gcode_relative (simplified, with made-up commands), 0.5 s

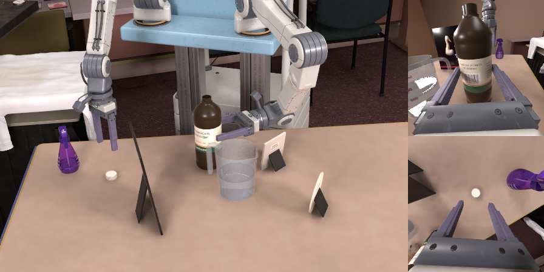R 765 -124 123, 0 0 -100, -41 -91 0, 60. L 596 149 112, 73 -69 0, -69 -73 0, 76. Camera 2109 732 1025, -80 -33 -50, -35 93 -4

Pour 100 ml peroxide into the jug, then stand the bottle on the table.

T2 G91 G1 X-0.2 Y-0.1 Z-0.7 A0.6 B0.0 C0.3 S80.0
